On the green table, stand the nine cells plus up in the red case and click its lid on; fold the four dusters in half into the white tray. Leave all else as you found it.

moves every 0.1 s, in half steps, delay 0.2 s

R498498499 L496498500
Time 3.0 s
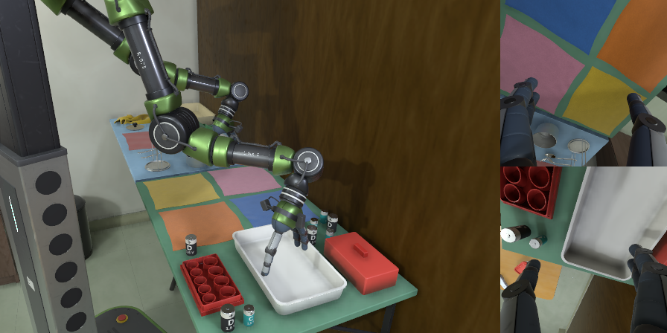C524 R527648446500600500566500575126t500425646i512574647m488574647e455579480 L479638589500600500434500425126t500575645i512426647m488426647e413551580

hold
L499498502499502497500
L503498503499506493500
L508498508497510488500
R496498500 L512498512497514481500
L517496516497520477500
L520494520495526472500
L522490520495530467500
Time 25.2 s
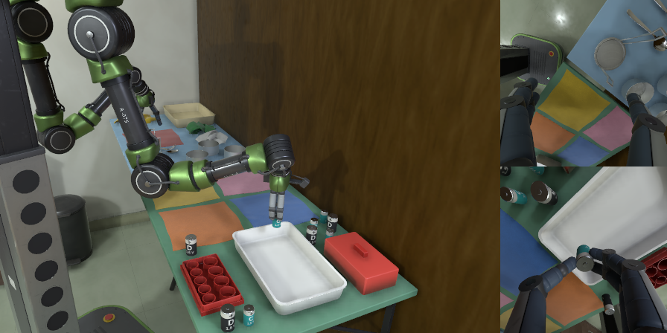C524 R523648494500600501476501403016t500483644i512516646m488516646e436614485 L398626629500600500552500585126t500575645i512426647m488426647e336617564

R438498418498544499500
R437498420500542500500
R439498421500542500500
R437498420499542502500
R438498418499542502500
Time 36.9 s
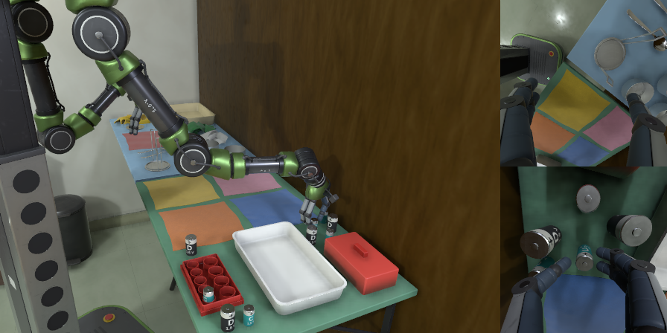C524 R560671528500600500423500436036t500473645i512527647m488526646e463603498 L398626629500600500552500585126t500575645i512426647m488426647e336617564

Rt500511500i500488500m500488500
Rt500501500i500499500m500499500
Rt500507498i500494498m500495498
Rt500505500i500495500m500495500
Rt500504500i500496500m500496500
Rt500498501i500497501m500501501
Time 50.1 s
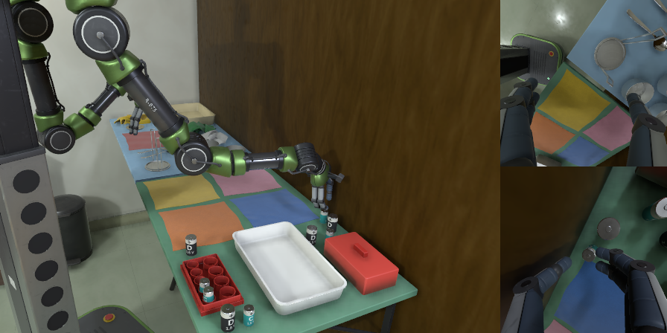C524 R571661542528595512448526419035t500474646i512526646m488525647e463602500 L398626629500600500552500585126t500575645i512426647m488426647e336617564

hold
R498504499500498500500
R497514501
R497528501
R496540500
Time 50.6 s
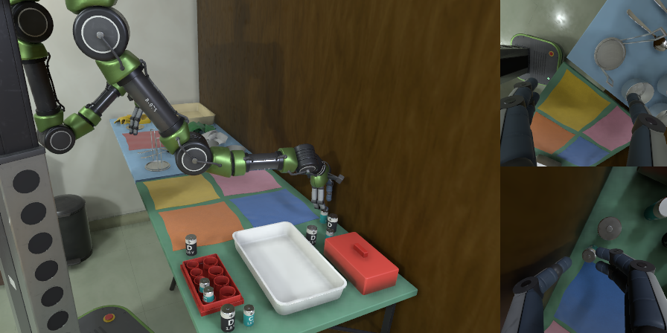C524 R571662542528595512448526418035t500474646i512526646m488525647e463602500 L398626629500600500552500585126t500575645i512426647m488426647e336617564

R496540500
R496536500
R496526500
R496518500
hold
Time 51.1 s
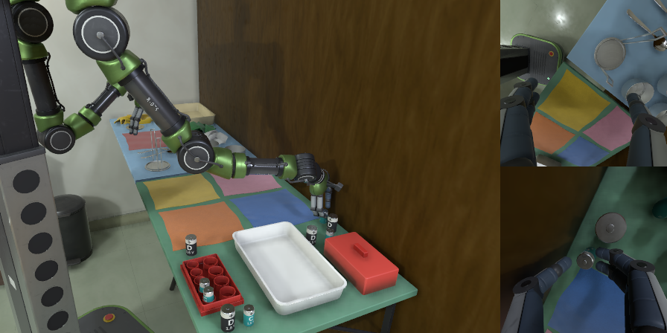C524 R571671543528595513449526418035t500474646i512526646m488525647e465601500 L398626629500600500552500585126t500575645i512426647m488426647e336617564

hold
R498498499
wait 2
Rt500509500i500492500m500492500
Rt500502499i500499500m500499500
Rt500506498i500496499m500496499
Rt500505500i500496500m500495500
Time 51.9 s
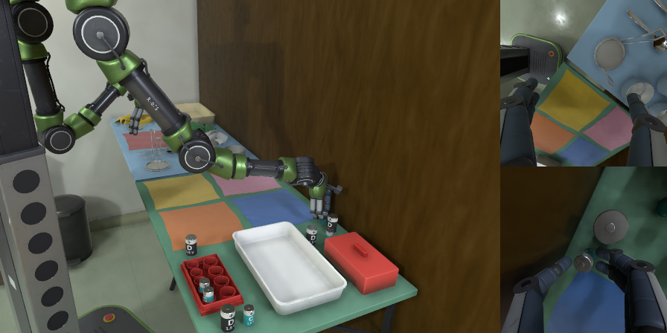C524 R571672543528595513449526418032t500475646i512524646m488524647e465601500 L398626629500600500552500585126t500575645i512426647m488426647e336617564

Rt500503500m500496500
Rt500500501m500496501
Rt500497500i500496500m500501500
Rt500501500i500499500m500499500
Rt500506498i500497499m500496498
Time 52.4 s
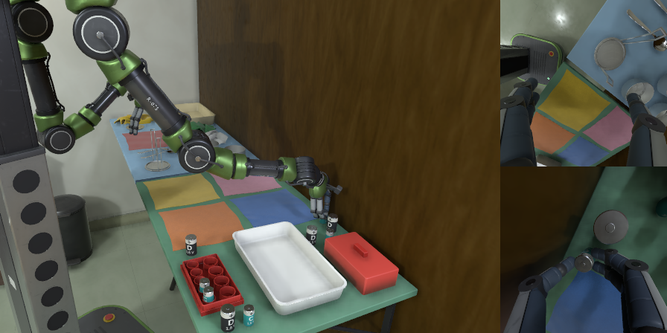C524 R571672543528595513449526418022t500480645i512519646m488519647e465601500 L398626629500600500552500585126t500575645i512426647m488426647e336617564

Rt500511497i500495498m500492498
Rt500508497m500493498
Rt500507498i500494498m500493498
hold
hold
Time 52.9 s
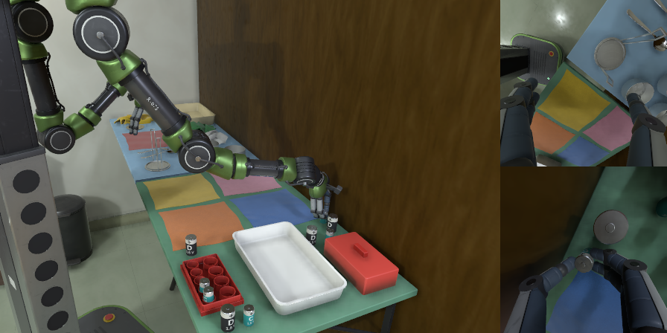C524 R571672543528595513449526418019t500482645i512517646m488518647e465601500 L398626629500600500552500585126t500575645i512426647m488426647e336617564

R496476498
R495452498
R491416496
R485394494
R475388487t500508497i500492497m500491497
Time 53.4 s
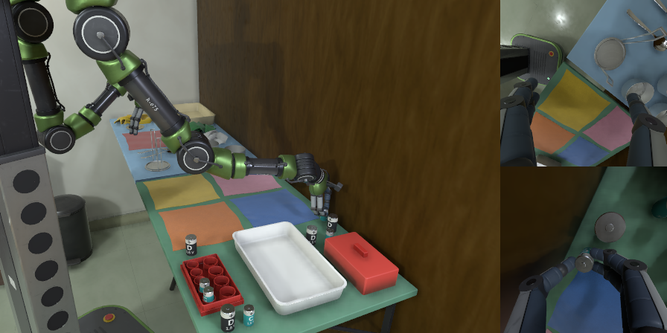C524 R571666542528595513449526418018t500482645i512517646m488518647e463602500 L398626629500600500552500585126t500575645i512426647m488426647e336617564

R463400475500502500500t500510497i500491497m500490497
R444430454500508500500t500511496i500490496
R426460435500512500500
R413482420500516500500m500490496
R404492414500516500500i500491497
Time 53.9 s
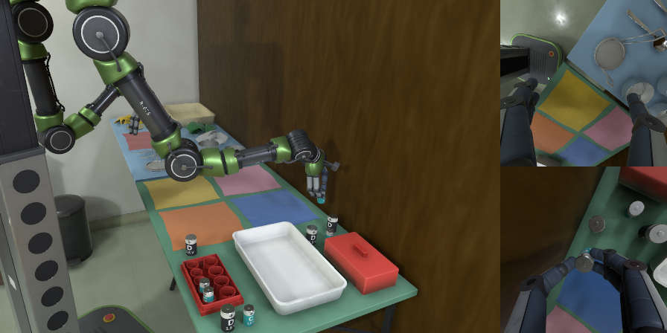C524 R563648536529595512446526420017t500483645i512517646m488518647e453608496 L398626629500600500552500585126t500575645i512426647m488426647e336617564

R401496413497516501500
R401498413499516502500
R401500413499516502500
R401500411500518500500
R401500411500518500500
